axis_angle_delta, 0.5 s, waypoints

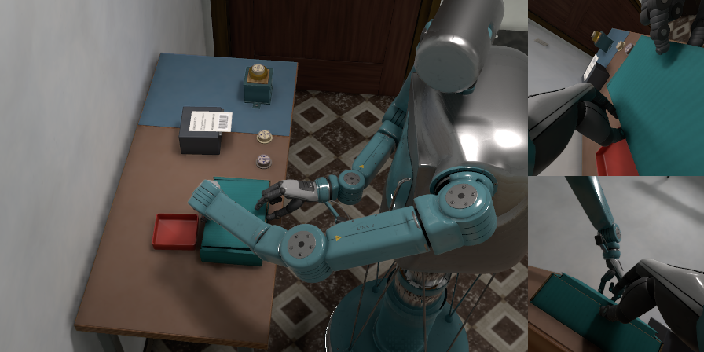R 438 18 925, 77 27 -58, 60 2 80, 19, tips 18 21 125, 15 67 126, 6 44 74. L 586 22 902, 22 0 -98, -6 100 -1, 9, tips 11 -30 123, 15 -65 125, 6 -44 69. Base. Camera 349 962 2213, 6 -63 -77, -100 -9 0

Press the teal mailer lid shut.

right position: -0.2 0.1 0.1; rotation: -0.07 0.81 -0.58 3.7; gripper: 0.0; thumb: -0.3 2.1 -0.5; index: 0.1 0.0 0.0; middle: 0.0 0.0 0.0
left position: -0.1 -0.1 -0.2; rotation: 0.20 0.61 -0.76 0.7; gripper: 1.0; thumb: 0.4 0.1 0.1; index: 0.0 0.0 0.0; middle: 0.0 0.1 0.1
base: 0.0 0.0 0.0
